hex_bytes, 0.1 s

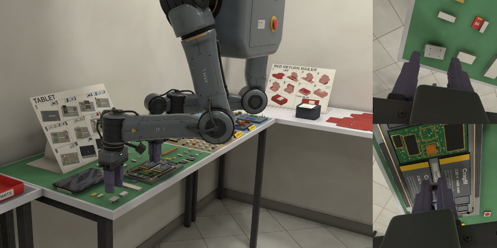R -99 530 1482, 0 100 1, -86 0 50, 10. L -207 529 1216, 0 100 0, 37 0 93, 40. Base. Camera 583, 1 26 97, 100 -3 0

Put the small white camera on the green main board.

91281C800800800800E72800800800800800800927800800800
